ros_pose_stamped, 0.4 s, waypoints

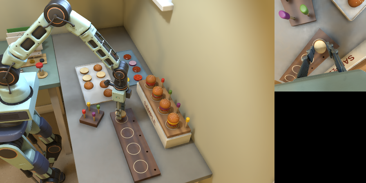R 522 -48 67, 0 1 -100, 41 91 1, 48. Base. Camera 426 -918 1044, 15 71 -69, 99 -16 4
pose: {position: {x: 0.5223, y: -0.0478, z: 0.0674}, orientation: {x: -0.210, y: -0.978, z: -0.004, w: 0.001}}
gripper: {position: 0.0475}
base: {forward: 0.0000, left: 0.0000, turn_left: 0.000}

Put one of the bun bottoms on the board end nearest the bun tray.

pose: {position: {x: 0.5284, y: -0.0560, z: 0.0628}, orientation: {x: -0.210, y: -0.978, z: -0.002, w: -0.002}}
gripper: {position: 0.0463}
base: {forward: 0.0000, left: -0.0001, turn_left: 0.000}
